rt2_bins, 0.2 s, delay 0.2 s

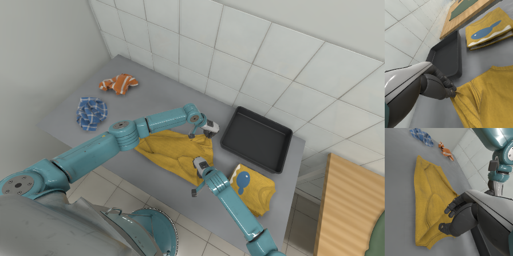R 474 -40 872, 0 0 -100, 57 82 0, 27, tips 16 25 124, 21 68 126, 4 68 125. L 658 24 871, 0 1 -100, -65 76 0, 0, tips 12 -41 125, 22 -48 125, 4 -49 125. Base. Camera 249 -99 1692, 42 23 -88, 60 -80 7

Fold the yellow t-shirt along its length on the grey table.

0 128 126 129 128 128 129 181 128 128 128 128 128 128 128 128 128 126 127 130 128 128 129 255 128 128 128 128 128 128 128 128 128 128 128 128
